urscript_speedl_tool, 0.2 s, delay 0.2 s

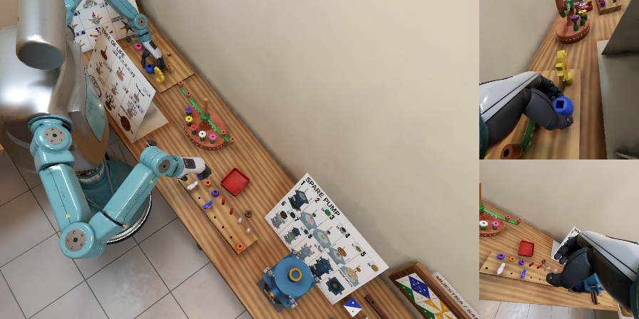R -39 1163 520, 0 100 0, 95 0 31, 34, tips 15 22 124, 21 71 125, 4 71 126. L -280 1494 1221, -26 93 -28, -94 -17 29, 40, tips 16 -19 124, 22 -74 125, 4 -74 125. Base. Camera 1532, 9 89 45, 100 -10 0

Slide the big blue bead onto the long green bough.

speedl(in_tool([0.000, 0.000, 0.000, 0.00, 0.00, 0.00]), a=5) # right
rq_move(164) # right
set_thumb([0.000, 0.000, 0.000]) # right
set_index([0.000, 0.000, 0.000]) # right
set_middle([0.000, 0.000, 0.000]) # right
speedl(in_tool([0.053, 0.013, -0.128, 0.00, 0.00, 0.00]), a=5) # left
rq_move(187) # left
set_thumb([0.000, 0.000, 0.000]) # left
set_index([0.000, 0.000, 0.000]) # left
set_middle([0.000, 0.000, 0.000]) # left
set_base([0.000, 0.000, 0.00])
